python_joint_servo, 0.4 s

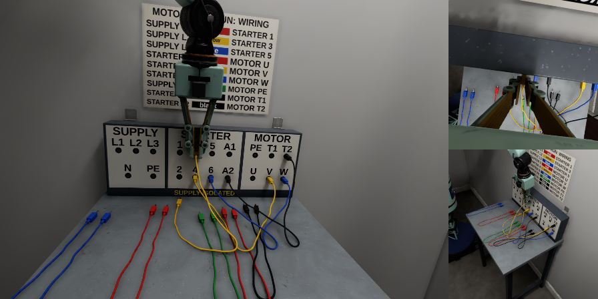R joints 30 42 104 18 29 -69, 752 -359 168, 17 7 -98, 41 -91 0, 12. Torso joints 201. Base. Camera 155 -617 337, 93 27 -24, 29 -95 7
arm.servo_j([0.523, 0.727, 1.819, 0.315, 0.501, -1.212])
arm.gripper.move(0.012)
torso.move(0.201)
base.move(0.000, 0.000, 0.000)

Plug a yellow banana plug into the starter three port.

arm.servo_j([0.513, 0.732, 1.800, 0.276, 0.523, -1.165])
arm.gripper.move(0.000)
base.move(0.000, 0.000, -0.001)
